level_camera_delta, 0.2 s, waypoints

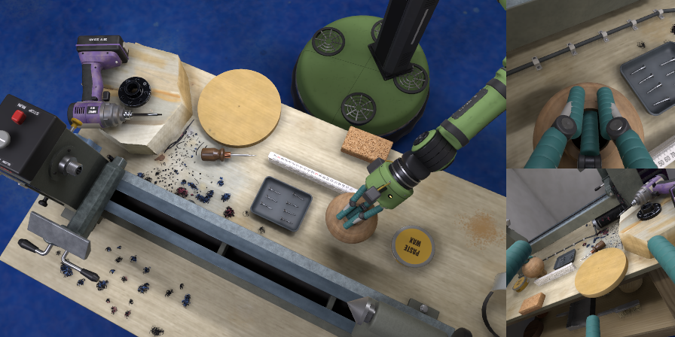R -99 868 863, -34 7 -94, -94 1 35, 102. L 134 1015 210, -67 60 -44, -73 -40 56, 14. Camera 1991, -6 95 31, 100 6 0

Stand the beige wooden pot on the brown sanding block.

R500500500 L500485500500500500486
